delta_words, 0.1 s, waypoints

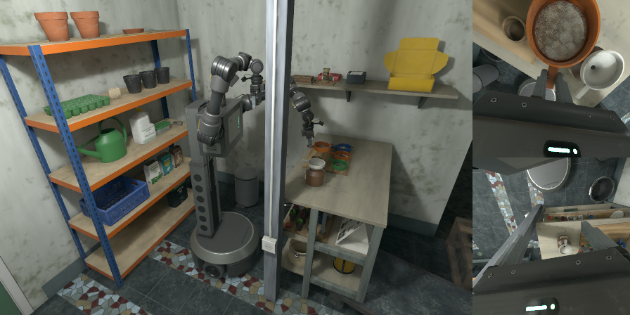R 101 465 1546, 0 100 0, 32 0 95, 110. L 447 769 1587, 17 99 -2, -9 0 -100, 17. Base. Camera 969, -2 47 88, 100 4 0

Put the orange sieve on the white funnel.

R right 0 L left 39 up 4 near 71 tipnear 1 cw 17 close 17 B500500500
